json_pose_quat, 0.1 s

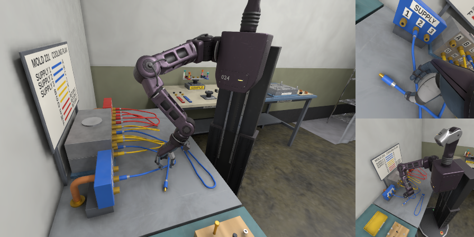R 374 -132 68, -2 14 -99, 57 -81 -12, 26, tips 13 20 104, 20 59 105, 6 59 105, -8 34 55, -18 33 50. Base. Camera 821 199 572, -75 -49 -44, -57 82 7
{"arm": {"position": [0.374, -0.132, 0.068], "rotation": [0.069, -0.951, -0.301, -0.011], "gripper": 0.026, "thumb": [0.013, 0.020, 0.104], "index": [0.020, 0.059, 0.105], "middle": [0.006, 0.059, 0.105], "ring": [-0.008, 0.034, 0.055], "little": [-0.018, 0.033, 0.050]}, "base": [0.000, 0.000, 0.000]}

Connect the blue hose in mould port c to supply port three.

{"arm": {"position": [0.373, -0.128, 0.054], "rotation": [0.070, -0.949, -0.308, -0.014], "thumb": [0.012, 0.020, 0.104], "ring": [-0.009, 0.034, 0.055]}}
